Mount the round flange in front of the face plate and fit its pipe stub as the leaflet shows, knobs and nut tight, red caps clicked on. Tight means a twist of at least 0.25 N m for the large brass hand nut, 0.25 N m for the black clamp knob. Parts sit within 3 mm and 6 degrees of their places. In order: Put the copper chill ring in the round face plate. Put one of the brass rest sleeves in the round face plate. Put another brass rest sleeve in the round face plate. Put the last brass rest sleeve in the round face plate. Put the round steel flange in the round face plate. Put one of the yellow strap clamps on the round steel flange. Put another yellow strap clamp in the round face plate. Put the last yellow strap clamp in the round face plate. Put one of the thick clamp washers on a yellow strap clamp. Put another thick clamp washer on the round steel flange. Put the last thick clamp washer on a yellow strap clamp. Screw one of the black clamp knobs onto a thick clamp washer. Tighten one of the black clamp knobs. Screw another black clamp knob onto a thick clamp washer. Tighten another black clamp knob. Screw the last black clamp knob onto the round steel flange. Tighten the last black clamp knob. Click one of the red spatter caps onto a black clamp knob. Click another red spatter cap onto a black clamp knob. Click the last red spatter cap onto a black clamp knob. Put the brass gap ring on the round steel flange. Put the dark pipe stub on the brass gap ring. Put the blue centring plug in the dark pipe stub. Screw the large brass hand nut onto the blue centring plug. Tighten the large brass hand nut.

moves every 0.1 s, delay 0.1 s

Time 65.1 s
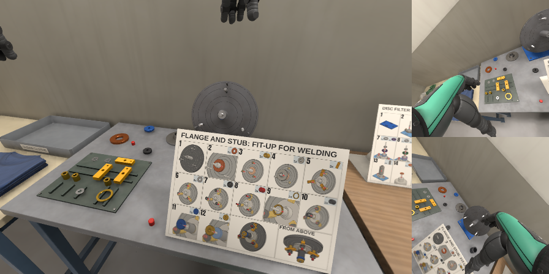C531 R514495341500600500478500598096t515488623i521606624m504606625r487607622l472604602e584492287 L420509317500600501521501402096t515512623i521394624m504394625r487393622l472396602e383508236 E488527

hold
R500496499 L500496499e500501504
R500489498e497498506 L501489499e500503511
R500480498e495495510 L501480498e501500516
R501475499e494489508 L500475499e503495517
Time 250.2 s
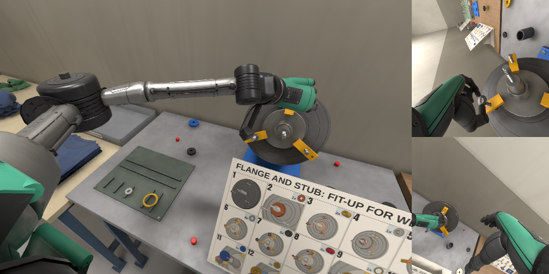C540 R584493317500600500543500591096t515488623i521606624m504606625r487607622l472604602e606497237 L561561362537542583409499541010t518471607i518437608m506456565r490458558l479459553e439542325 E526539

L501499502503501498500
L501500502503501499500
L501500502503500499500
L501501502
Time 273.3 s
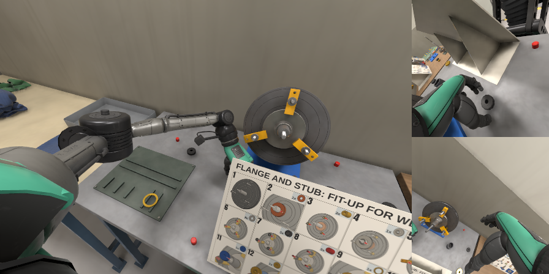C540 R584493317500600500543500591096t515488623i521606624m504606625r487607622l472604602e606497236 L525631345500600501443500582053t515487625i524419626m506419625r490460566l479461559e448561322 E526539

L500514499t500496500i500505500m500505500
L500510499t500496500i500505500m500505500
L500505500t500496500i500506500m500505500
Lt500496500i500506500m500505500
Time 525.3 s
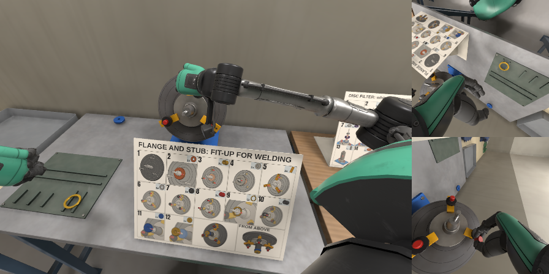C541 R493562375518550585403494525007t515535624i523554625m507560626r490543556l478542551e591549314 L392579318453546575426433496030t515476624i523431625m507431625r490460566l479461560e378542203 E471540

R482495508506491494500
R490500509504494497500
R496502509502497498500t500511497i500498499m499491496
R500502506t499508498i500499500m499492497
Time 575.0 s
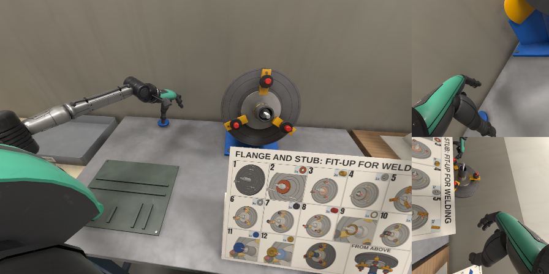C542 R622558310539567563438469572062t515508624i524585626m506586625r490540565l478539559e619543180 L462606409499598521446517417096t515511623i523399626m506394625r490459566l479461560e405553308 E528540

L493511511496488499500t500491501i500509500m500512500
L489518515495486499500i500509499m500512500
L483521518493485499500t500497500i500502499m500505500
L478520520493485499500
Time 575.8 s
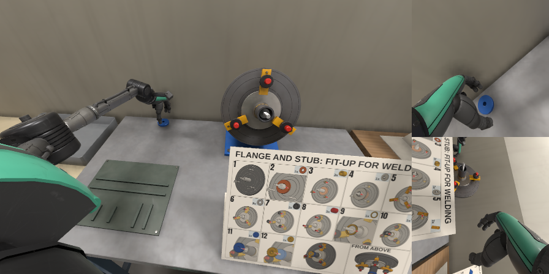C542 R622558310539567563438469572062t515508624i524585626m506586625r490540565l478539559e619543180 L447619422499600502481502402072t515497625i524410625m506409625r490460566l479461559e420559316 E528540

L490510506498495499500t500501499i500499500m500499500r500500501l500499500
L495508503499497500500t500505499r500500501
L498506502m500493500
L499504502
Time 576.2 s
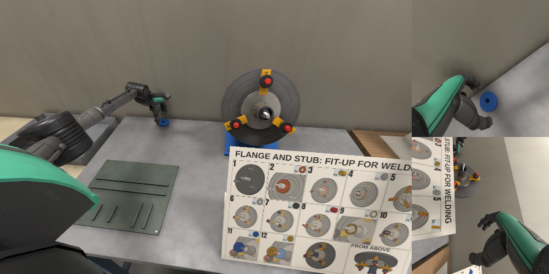C541 R622558310539567563438469572062t515508624i524585626m506586625r490540565l478539559e619543181 L444622423500600501486501401070t515496624i524409626m507412626r490460566l479461559e423560318 E528540

Lm499495499
Lm499494499
hold
Lm499494499
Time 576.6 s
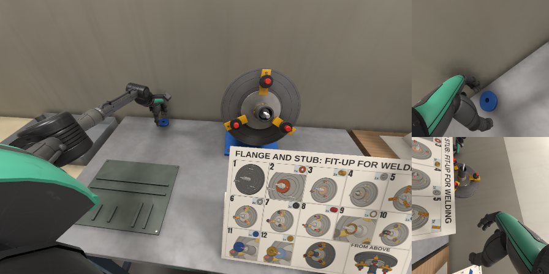C541 R622558310539567563438469572062t515508624i524585626m506586625r490540565l478539559e619543181 L444623423499600502486501401073t515497624i524409625m506410626r490460566l479461559e423561318 E528540

Lm499494499
hold
L500502504t500496500i500502500m500500499
L502507507498499499500t500494500i500505500m500504500
L505513511t500494500m500505500
L505518509t500494500i500505500m500505500
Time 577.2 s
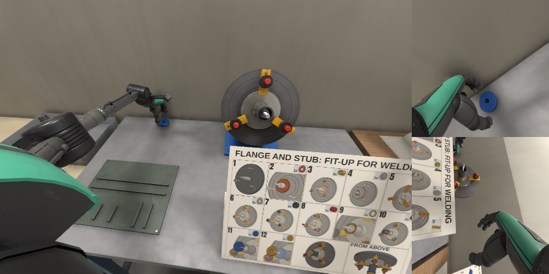C541 R622557310539567563438468572062t515508624i524585626m506586625r490540565l478539559e619543181 L445625425500600502487502401061t515492624i524413625m506421626r490460566l479461559e427561320 E528540

L504518506t500495500i500505500m500505500
L502514504t500495500i500505500m500505500
L502509503t500495500i500505500m500505500
Lt500496500i500505500
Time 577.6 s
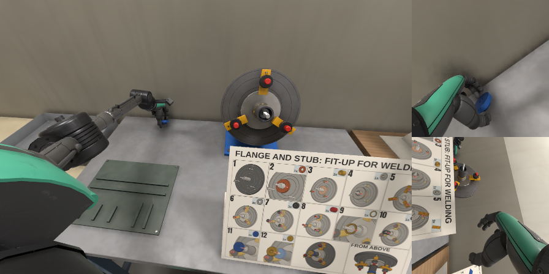C542 R622558310539567563438469572062t515508624i524585626m506586625r490540565l478539559e619543180 L445630426500600501488501401045t515486624i524419625m506433625r490460566l479461559e431563320 E528540

Lt500501500i500505500m500497500
Li500505500
Lt500501500i500505500
Li500505500
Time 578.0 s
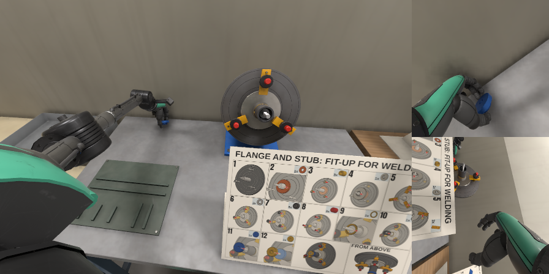C541 R622558310539567563438469572062t515508624i524585626m506586625r490540565l478539559e619543180 L445630426500600500487500401043t515487624i524426625m506433625r490460566l479461559e432562320 E528540

Li500505500
Li500505500
Li500505500
Lt500494500i500502499m500501500
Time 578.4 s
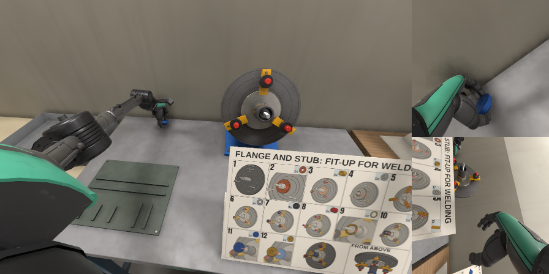C541 R622558310539567563438469572062t515508624i524585626m506586625r490540565l478539559e619543180 L445630426500600500487500401040t515487624i524431626m506433625r490460566l479461559e432562320 E528540

L501500501t501483498i499506498m500505498r500499498l500500498
L501498501t502474495i499510497m500509497r500500497
L501495500t502476495i499512497m500510496r500500497l501500497
L500491500t501483495i499511497m500510497r500500497
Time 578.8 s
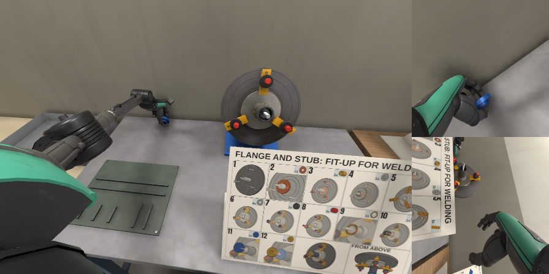C542 R622558310539567563438469572062t515508624i524585626m506586625r490540565l478539559e619543180 L445630426500600500487500401017t516470622i523437624m506438623r490460564l478460558e432562320 E528540

L499490499499500500500i499511498m499511497r500500497l501499498
L500490500t501485496m499511497r500500497l500499498
L500491500t500490498i499507499m500508498r500500497l500500498
Lt500487496i499507498m500508497l500500498
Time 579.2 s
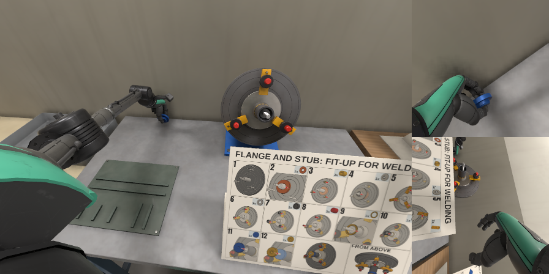C542 R622558310539567563438469572062t515508624i524585626m506586625r490540565l478539559e619543180 L445626426500600499487499401015t516471623i523441624m506441624r490460560l479460554e430561320 E528540

Lt501483495i499507497m500509496r500499497l500499498
Lt501481494i499508497m499510496l500499498
Lm499510495l500499498
Lt501478493i498512497m499514495r499499499
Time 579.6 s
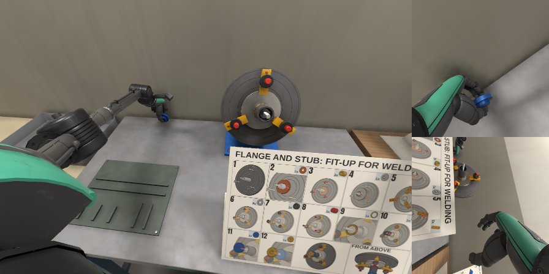C542 R622558310539567563438469572062t515508624i524585626m506586625r490540565l478539559e619543180 L445625425500600499487499401014t516470623i523441624m506441624r490459557l478459552e430561320 E528540

Lm499514494
L500499500
L499499500m499514493r500498499
hold
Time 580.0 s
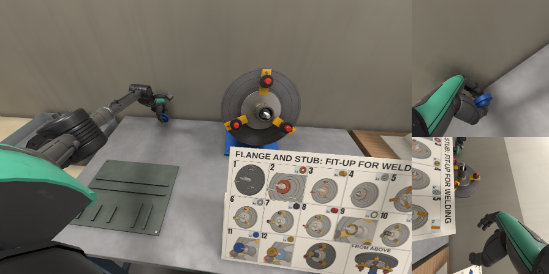C542 R622558310539567563438469572062t515508624i524585626m506586625r490540565l478539559e619543180 L445625426500600499487499401014t516470623i523442625m506442625r490458556l478458551e430561320 E528540

hold
L500499500
hold
Lt501488497i499506498m500507497
Lt500499500i500501500m500501500
Lt500501500i500499500m500499500
Lt500501500i500498500m500498500
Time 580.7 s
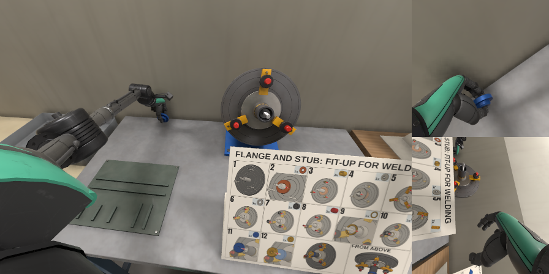C542 R622558310539567563438469572062t515508624i524585626m506586625r490540565l478539559e619543180 L445625426500600499487499401016t516472624i523442626m506441626r490457556l478458551e430561320 E528540

Lt500502500i500497500m500498500
Lt500503500i500497500m500497500
Lt500508500i500489500m500489500r500502504l500501503
Lt500513500i500484500m500484500r500501503
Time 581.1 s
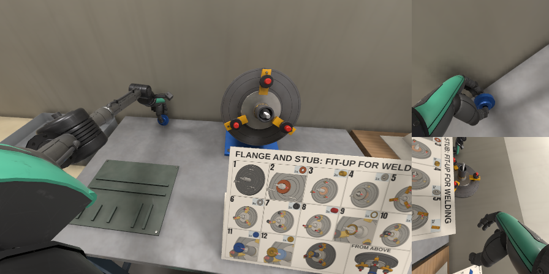C542 R622558310539567563438469572062t515508624i524585626m506586625r490540565l478539559e619543180 L445625426500600499487499401025t516476624i523436626m506436625r490457557l478459552e430561320 E528540

Lt500516500i500482500m500482500r500502506l501502506
Lt500517501i501482500m500476500r500500504
Lt500514500i501485500m500473499r500500504l500500503
Lt500507500m500471498r500500502l500500502
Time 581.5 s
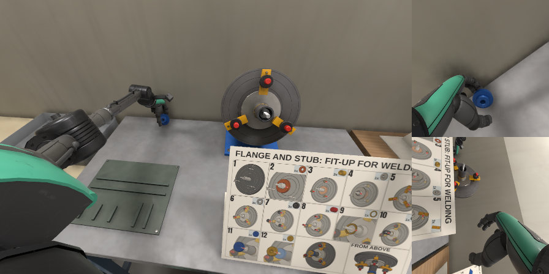C541 R622558310539567563438469572062t515508624i524585626m506586625r490540565l478539559e619543181 L445626425500600499487499401064t515496625i524412626m506423626r490459563l479461557e429561320 E528540

Lm500472496r500500502l500500502
Lm500472495
Lm499473494r500501501
Lt500499500m499473494r500501501
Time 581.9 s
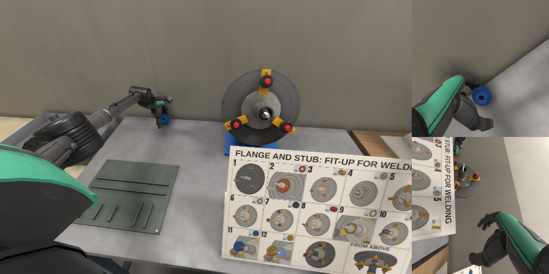C541 R622557310539567563438469572062t515508624i524585626m506586625r490540565l478539559e619543181 L445627424500600499487499401072t515498624i524408626m507415626r490459565l478461559e428562320 E528540

L502492509m498473493
L502488510m498472493
L502485511r500500501
L502483511
